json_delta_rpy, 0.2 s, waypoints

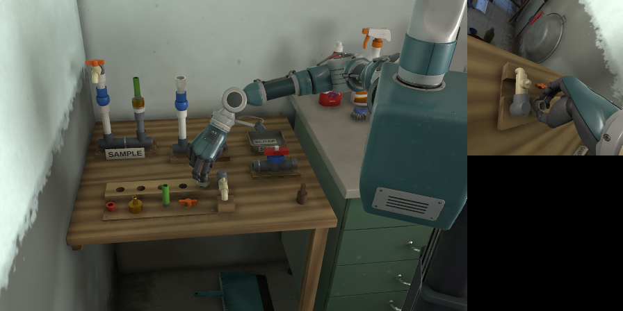R 518 -226 65, 25 -3 -97, 13 99 0, 24, tips 15 27 124, 24 66 125, 6 66 125, -10 40 66, -21 39 60. Base. Camera 131 734 793, 25 -80 -54, -95 -32 3

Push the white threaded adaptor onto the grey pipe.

{"arm": {"position": {"x": -0.1, "y": 0.3, "z": -5.9}, "grip": 0.19, "thumb": {"thumb_x": 0.0, "thumb_y": 3.4, "thumb_z": 0.0}, "index": {"index_x": 0.0, "index_y": -2.5, "index_z": 0.1}, "middle": {"middle_x": 0.0, "middle_y": -2.5, "middle_z": 0.1}, "ring": {"ring_x": -0.1, "ring_y": 0.0, "ring_z": 0.1}, "little": {"little_x": 0.2, "little_y": -0.1, "little_z": -0.6}}, "base": {"forward": 0.1, "left": -0.2, "turn_left": 0.0}}
